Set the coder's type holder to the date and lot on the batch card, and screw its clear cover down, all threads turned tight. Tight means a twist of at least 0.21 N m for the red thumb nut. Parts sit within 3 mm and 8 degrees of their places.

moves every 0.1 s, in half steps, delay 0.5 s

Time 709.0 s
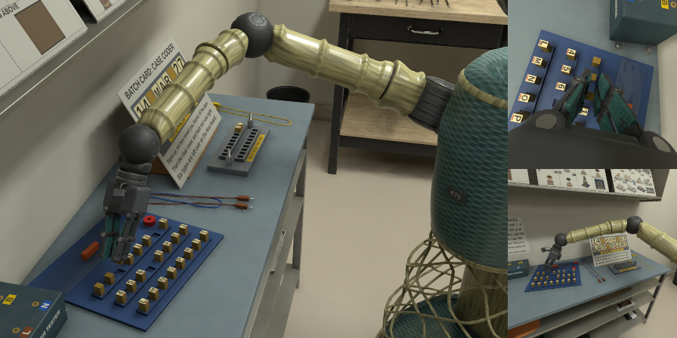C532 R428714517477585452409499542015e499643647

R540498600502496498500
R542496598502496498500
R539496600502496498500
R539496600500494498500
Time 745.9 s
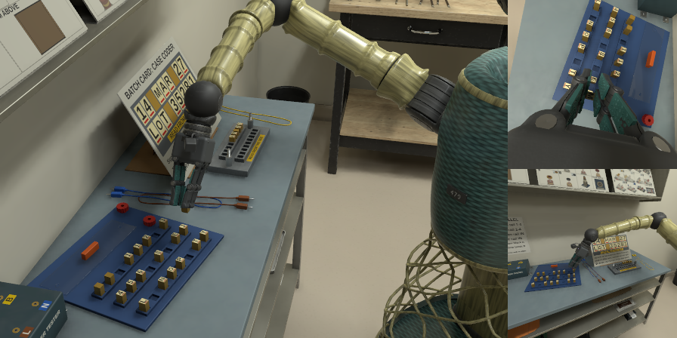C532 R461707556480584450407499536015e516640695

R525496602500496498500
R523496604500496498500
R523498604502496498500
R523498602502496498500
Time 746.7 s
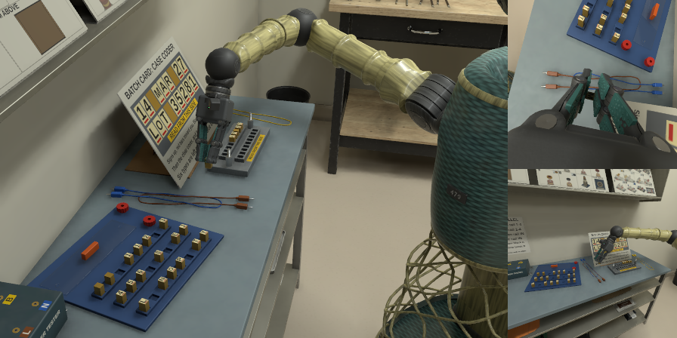C532 R472706601484584449405500530015e540675734

R523508600502496498500e560582522
R522518590e560564520
R520528576
R512538550
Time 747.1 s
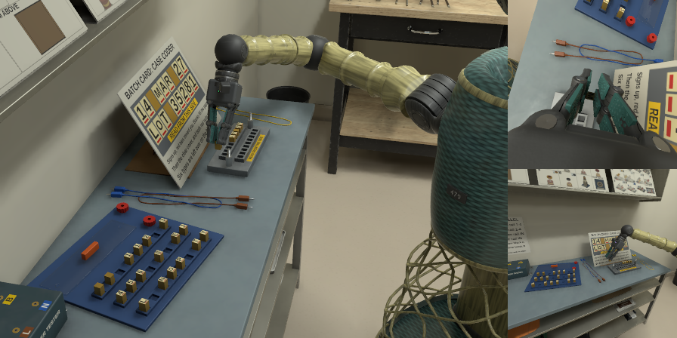C532 R477705624485584448404500528015e553700744

R506544526
R504536510
R504522502
R502508498
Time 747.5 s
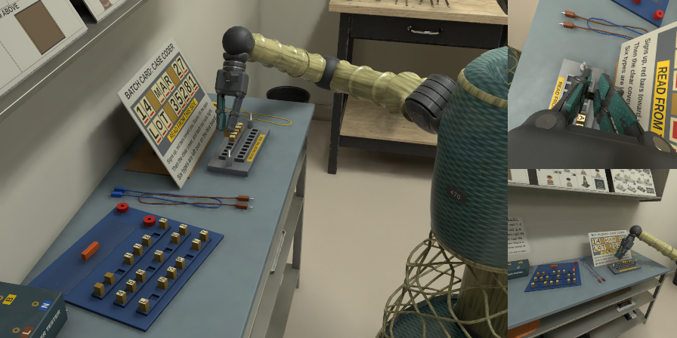C532 R482709644486584448403500526015e566717747

hold
hold
hold
hold
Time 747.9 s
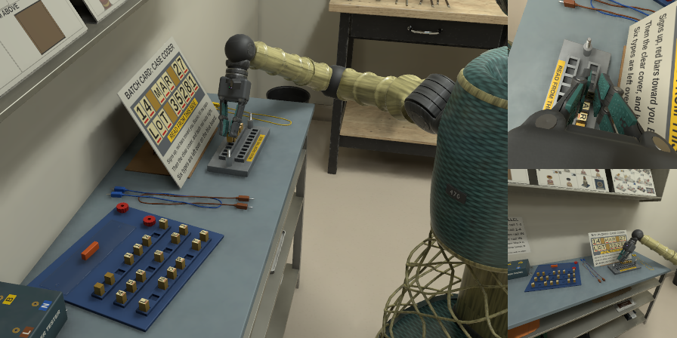C532 R483717648487585448403500526015e570723748

hold
hold
hold
R502500498500498502500
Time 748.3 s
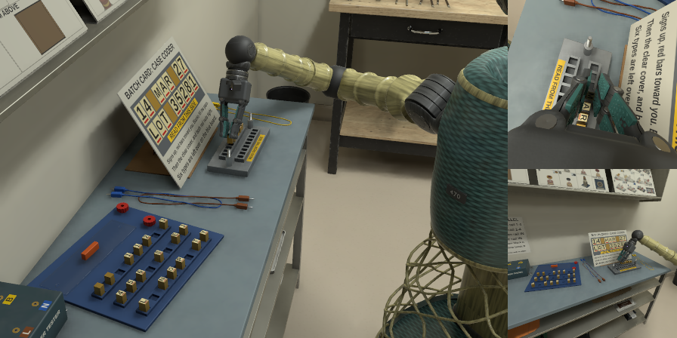C532 R483717647487585449403500526015e570723748

R502502498
R502506498
R502508498
R500510500
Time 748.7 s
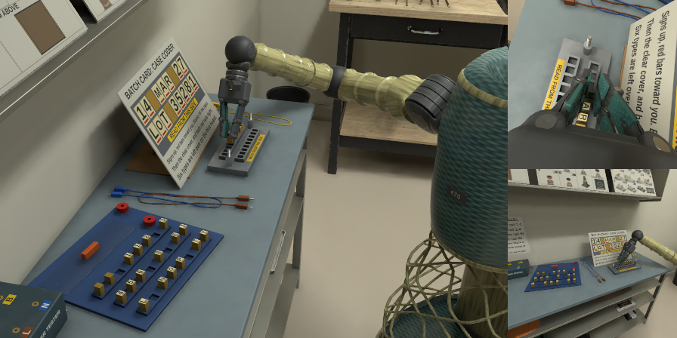C532 R483717648487585448403501526015e571723748

R500510500
R500510498
R500510500
R500508500
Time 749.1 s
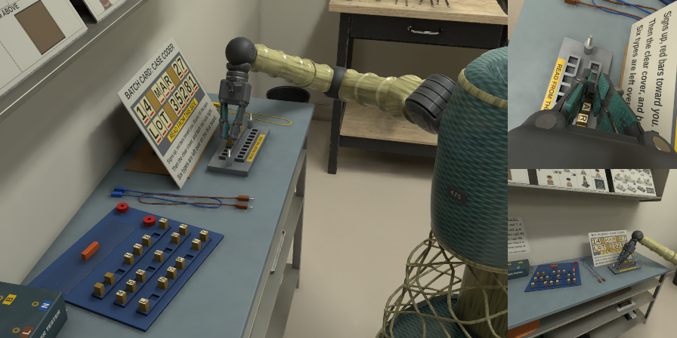C532 R483719647486584448403500525015e571724748

hold
R500504500502498500500
hold
hold
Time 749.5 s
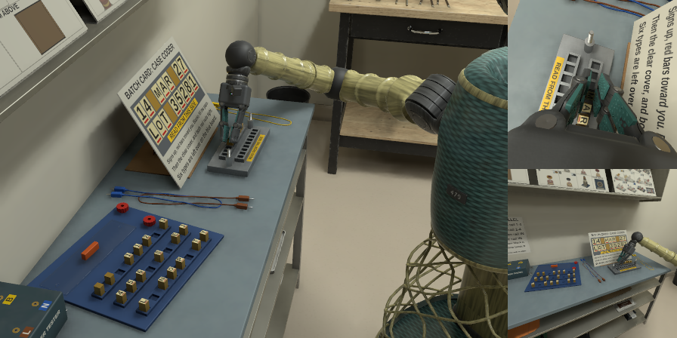C532 R483721647486584448403500525015e572725748

R500500500500500500500
hold
hold
hold
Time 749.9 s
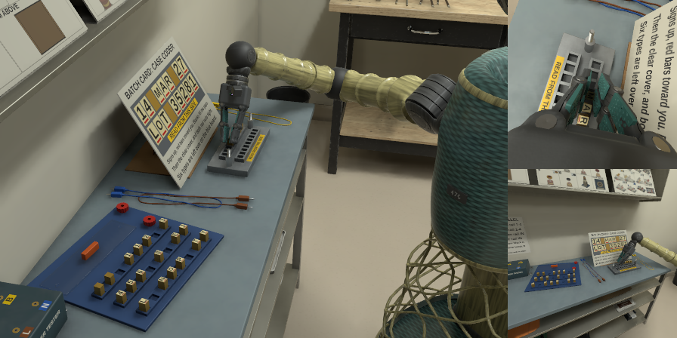C532 R483721647487585448403499524015e572724748

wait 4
R500500500500500500510
R500500500500500500508
hold
R502498498
hold
R500492498
R500484498
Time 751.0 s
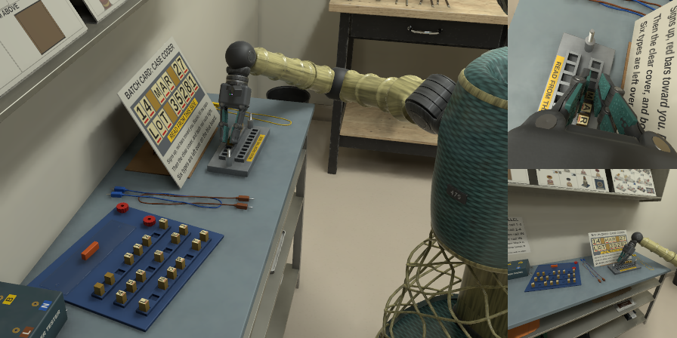C532 R483721648487584448403500525024e572725748

R498464494
R496448486500500500503
R488452466
R478466446
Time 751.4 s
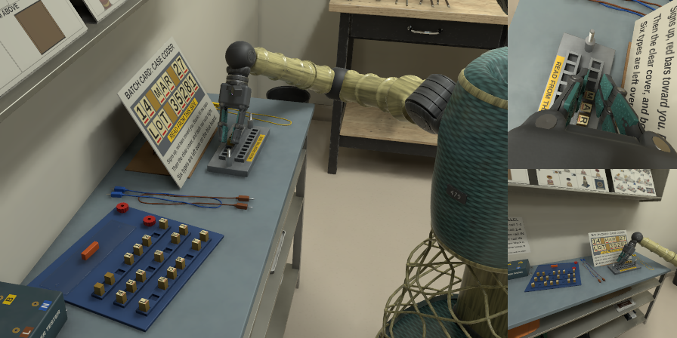C532 R483721648487585448403500524023e572724748

R468482424500502500500
R464494408
R463500402500504500500
R461500400
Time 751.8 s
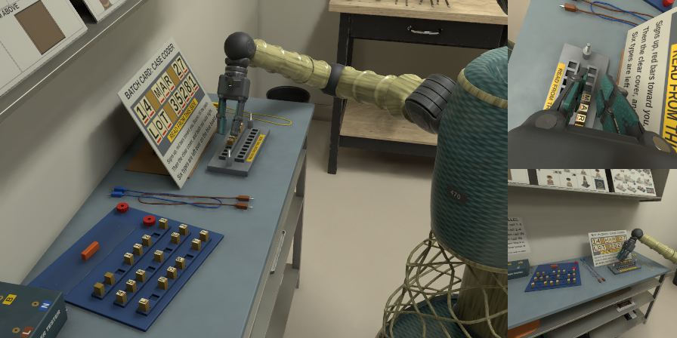C532 R481712644487585448403500524026e566717748

R458500402500504502500
R458500402500506502500
R458500400498506502500
R458500402498504502500
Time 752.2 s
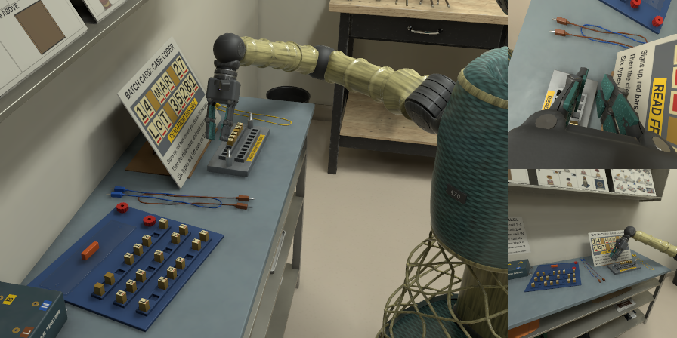C532 R474710625487585449403500526026e552698744

R458500400498504502500
R460500400498506502500
R460500400498506502500
R460500402
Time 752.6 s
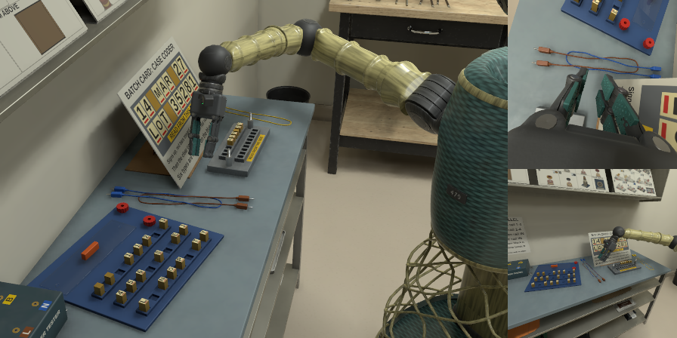C532 R464710604485585450404500529026e538673733

R458500402498504500500
R458500402498506502500
R460502402500506502500
R460502402500506502500
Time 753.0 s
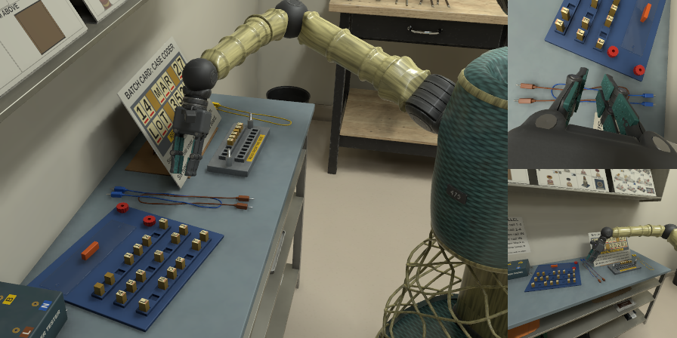C532 R455710582483585450405500532026e524654714

R459500400498504502500
R459500400498504502500
R458500402498506502500
R459500400
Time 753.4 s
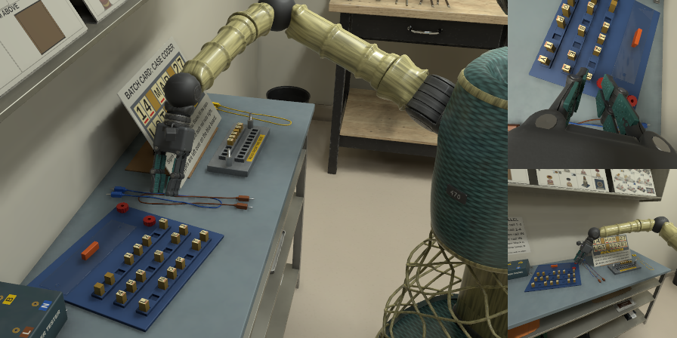C532 R446710561481585451407500536026e514643692

R458502402500504502500
R460504404500506500500
R462506406
R464514414498502502500
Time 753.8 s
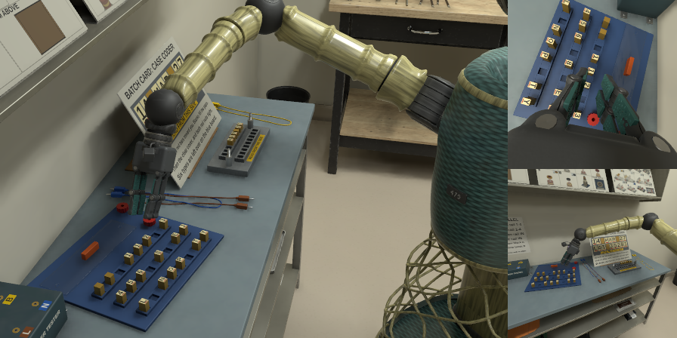C532 R436710539479585452408500539026e506639669

R470522432
R478528450
R488526474
R496520490
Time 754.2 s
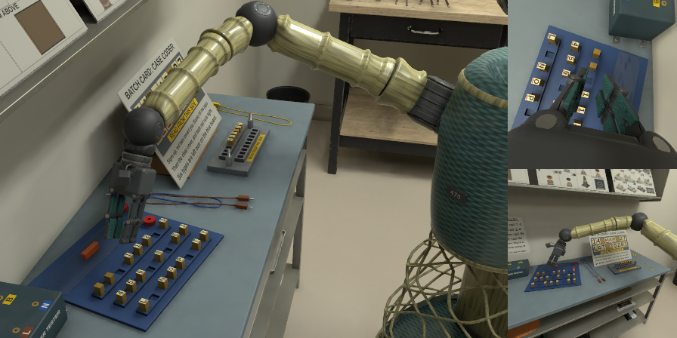C532 R427711518479585453409500541026e500640646

R498510500
hold
hold
hold
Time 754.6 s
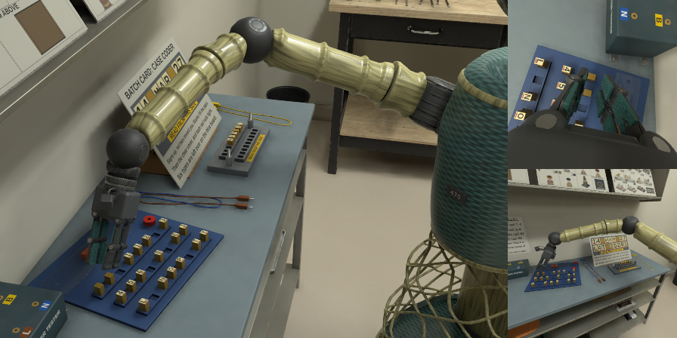C532 R422716506478585452409500541026e498645633

hold
R500510500
R502520500
R502526500
R502524500
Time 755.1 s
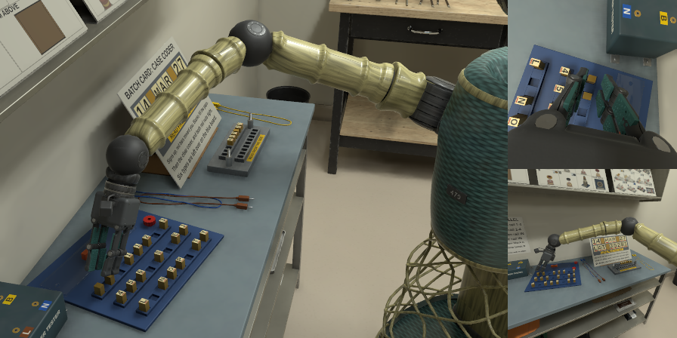C532 R422718506478585452409500542026e498646633

R502518500
R500510500
hold
hold
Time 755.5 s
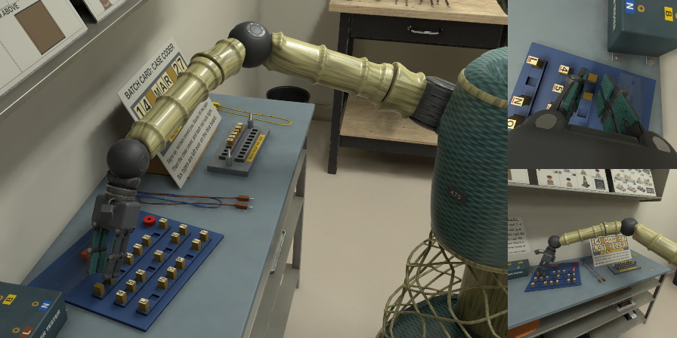C532 R422721506478585452409500542026e497647633

R502498500500500500483
hold
hold
hold
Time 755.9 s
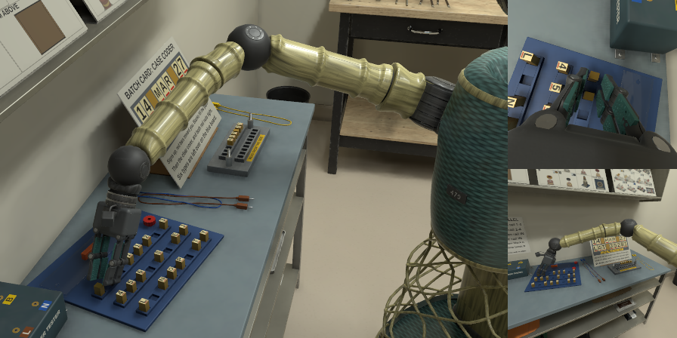C532 R422724506478585452409500542026e497648633

hold
R500492500500500502493
R500480500
R502462502
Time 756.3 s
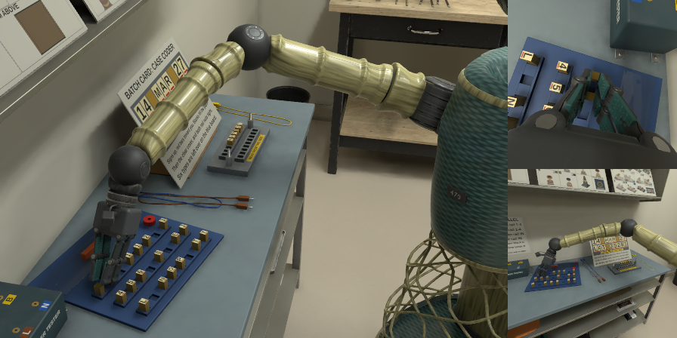C532 R422724506478585452409500542015e497648633

R506448508
R514444526
R522448548
R532466572500498498500
R538482588
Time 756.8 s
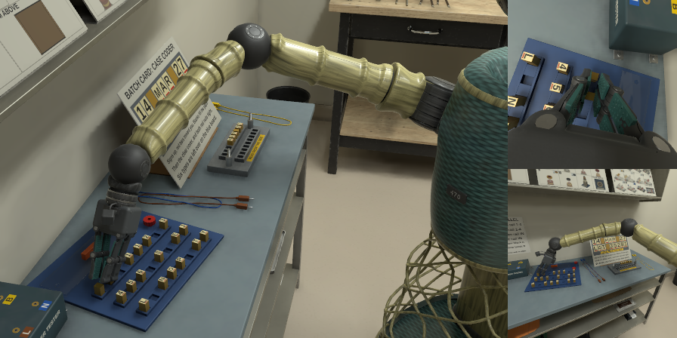C532 R422721506477585452409499542015e497646634

R540492596500496498500e522486602
R542494598502494498500
R544496598502494498500
R543496598
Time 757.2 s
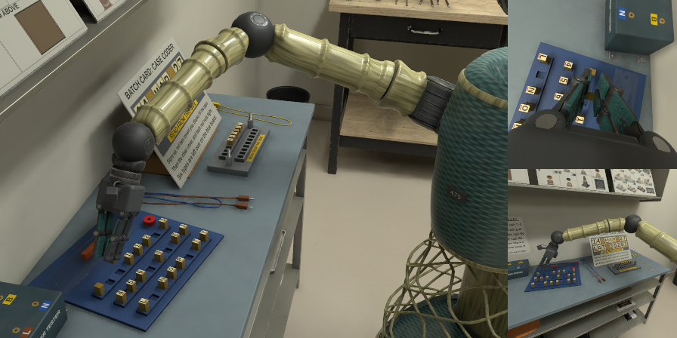C532 R426710514476584452409499542015e500640646

R543496600500496498500
R543496600502494498500
R541496598502494500500
R541496598
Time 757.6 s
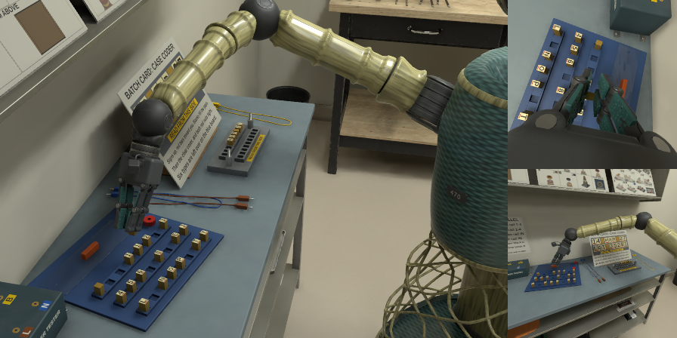C532 R435708535478584451408499539015e506639669

R544496600502496498500
R543496600502494498500
R543496600500494498500
R542496598500496498500
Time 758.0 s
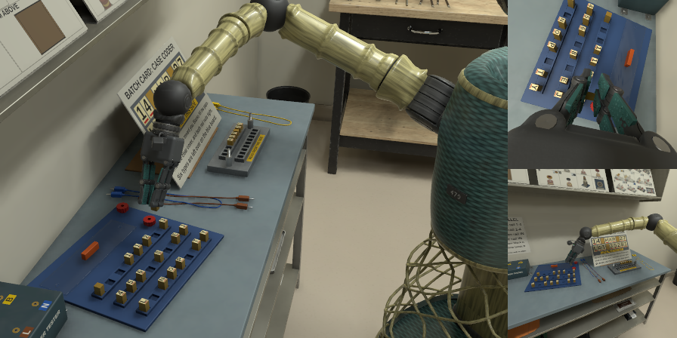C532 R444708557480584450407499536015e514643693

R542496598502496498500
R544496598502494498500
R544496598502494498500
R543496600
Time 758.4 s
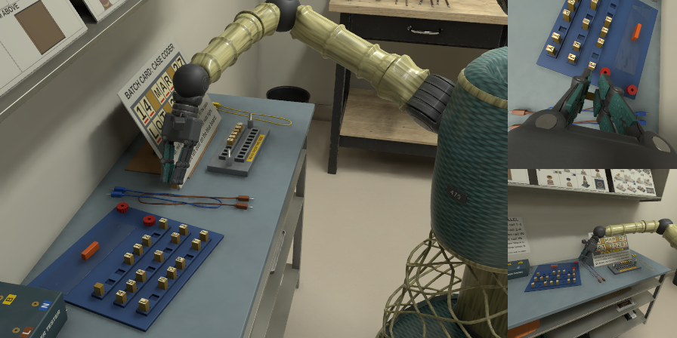C532 R454707579481584449406499533015e525654715

R542496598502496498500
R544498598502494498500
R544502598
R542506598502496500500
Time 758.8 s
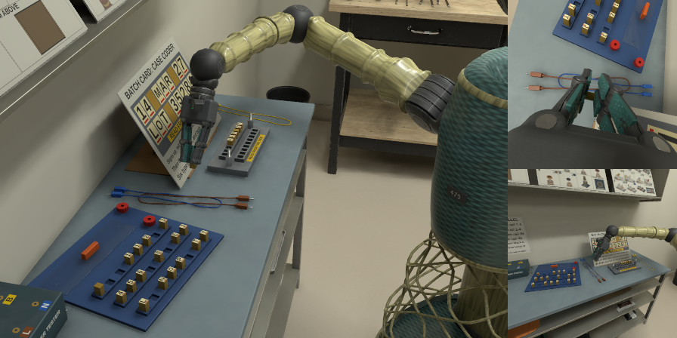C532 R463706601484584449404499530015e538673733

R538516590
R532526574502498498500
R522538548
R512544526
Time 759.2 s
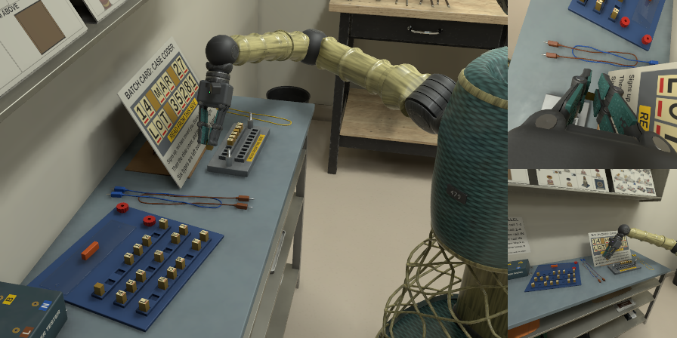C532 R473705622485584448404500527015e552699743

R506538510
R504522502
R502510498
hold
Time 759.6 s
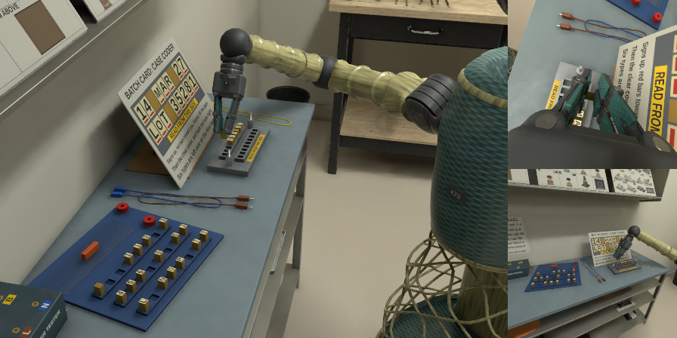C532 R480710641486584448403500525015e564718746

hold
hold
hold
hold
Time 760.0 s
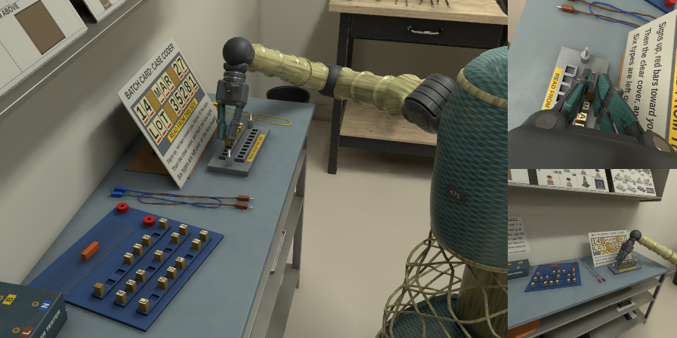C532 R481717643487585448403500525015e567721747

hold
hold
R502500498
R504504496
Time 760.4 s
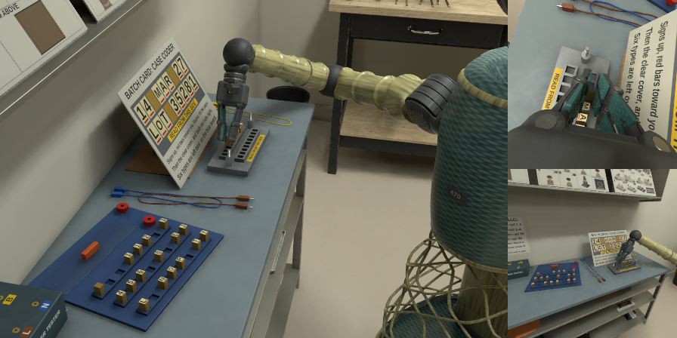C532 R482717643486585448403500525015e567721747

R502508496
R500508498
R500510500
R500510500
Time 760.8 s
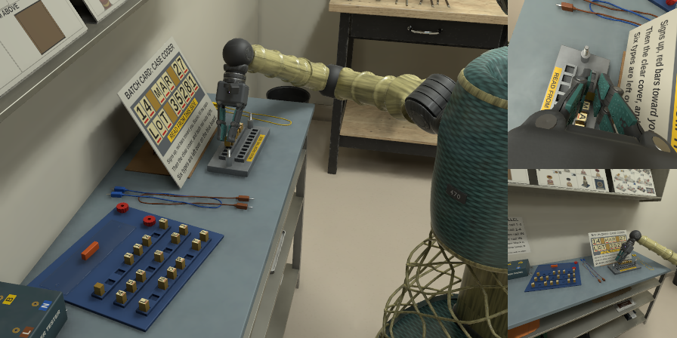C532 R481718643487585448403500525015e567721747

R500510500
R500510500
hold
hold
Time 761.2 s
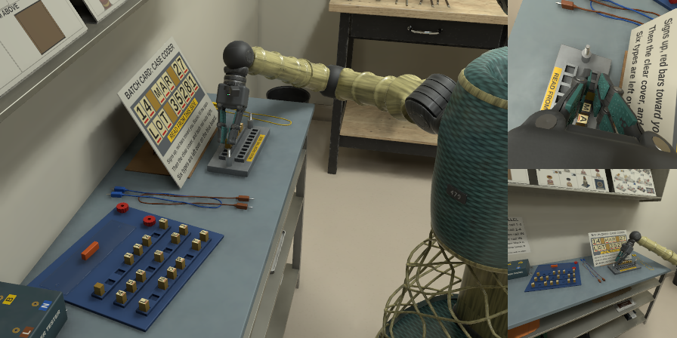C532 R482720643487585448403500525015e568722747

R500500500
hold
hold
hold
